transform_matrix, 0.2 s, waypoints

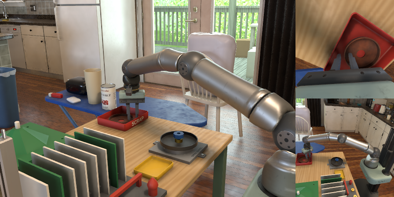R 729 -197 22, 0 0 -100, 82 57 0, 24. Base. Camera -58 817 533, 54 -78 -32, -83 -56 -2
matrix: -0.567 0.824 -0.002 0.729 0.824 0.567 0.001 -0.197 0.002 -0.001 -1.000 0.022; gripper: 0.024
base: 0.000 0.000 0.000

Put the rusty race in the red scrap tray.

matrix: -0.566 0.824 -0.002 0.729 0.824 0.566 0.002 -0.197 0.003 -0.001 -1.000 0.031
